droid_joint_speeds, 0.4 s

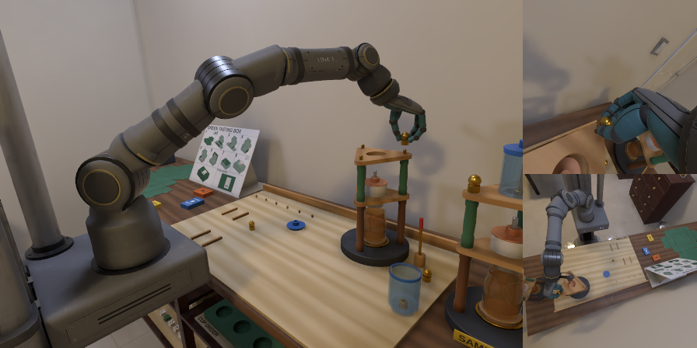R joints 41 51 41 48 -51 53 58, 655 -256 322, 24 15 -96, 55 -84 0, 11, tips 12 26 104, 18 49 105, 3 49 105. Torso joints 568. Base. Camera -94 -618 492, 60 74 -30, 76 -65 -8

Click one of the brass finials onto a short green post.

[-0.05, 0.03, -0.05, -0.01, -0.05, 0.02, 0.01, 1.00, 0.000, 0.000, 0.000, 0.000, 0.000, 0.000, 0.000, 0.000, 0.000, 0.000, 0.000, 0.000, 0.000]
